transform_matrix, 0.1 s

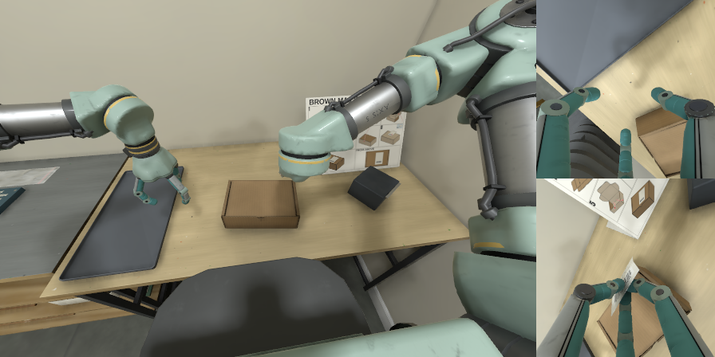R 474 -137 188, 64 -18 -75, -75 4 -66, 0, tips 0 -10 146, 6 3 146, -6 3 146. L 461 216 139, 0 0 -100, 99 -11 0, 81, tips 0 49 147, 42 -24 147, -42 -24 146. Base. Camera 106 -10 531, 69 -9 -72, -13 -99 0
right matrix: -0.142 -0.753 0.642 0.474 -0.984 0.036 -0.176 -0.137 0.110 -0.657 -0.746 0.188; gripper: 0.000; thumb: 0.000 -0.010 0.146; index: 0.006 0.003 0.146; middle: -0.006 0.003 0.146
left matrix: 0.108 0.994 -0.001 0.461 0.994 -0.108 0.001 0.216 0.001 -0.001 -1.000 0.139; gripper: 0.081; thumb: 0.000 0.049 0.147; index: 0.042 -0.024 0.147; middle: -0.042 -0.024 0.146
base: 0.000 0.000 0.000

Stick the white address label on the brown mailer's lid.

right matrix: -0.225 -0.758 0.612 0.470 -0.966 0.091 -0.243 -0.072 0.128 -0.645 -0.753 0.184; thumb: 0.000 -0.006 0.144; index: 0.000 0.000 0.143; middle: 0.000 0.000 0.142
left gripper: 0.082
